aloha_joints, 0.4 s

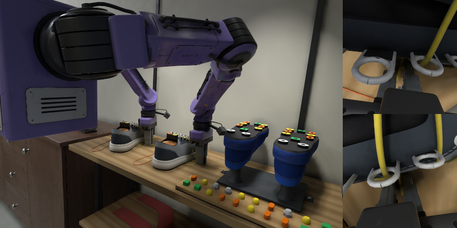R joints 101 29 48 84 -57 -68 -27, 548 -196 813, 0 -6 -100, 100 5 0, 16. L joints 116 -11 11 78 7 -42 140, 559 96 814, 2 -6 -100, 92 39 0, 16. Torso joints 754. Base. Camera -131 -578 1124, 77 61 -17, 63 -78 5
[2.023, -0.192, 0.186, 1.355, 0.130, -0.725, 2.451, 0.17, 1.771, 0.505, 0.838, 1.467, -1.003, -1.195, -0.463, 0.17, 0.754, 0.000, 0.000, 0.000]

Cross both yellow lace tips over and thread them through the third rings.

[2.023, -0.223, 0.156, 1.344, 0.134, -0.776, 2.490, 0.17, 1.756, 0.519, 0.861, 1.466, -0.984, -1.162, -0.499, 0.17, 0.754, 0.000, 0.000, 0.000]
